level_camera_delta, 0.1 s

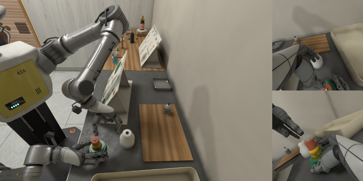R -167 635 305, 65 39 66, 74 -14 -65, 94, tips 13 18 138, 26 126 129, 7 130 132, -15 105 132. L -104 531 315, -1 93 -36, -95 -12 -30, 71, tips 11 -7 134, 26 -95 136, 7 -94 135, -11 -43 71. Camera 668, 3 67 75, 100 -4 0

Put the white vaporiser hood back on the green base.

R500502500500500500485t503519498i500502499m500500500r502482501 L528504507513470506501t500500500i500500500m500501500r500499499
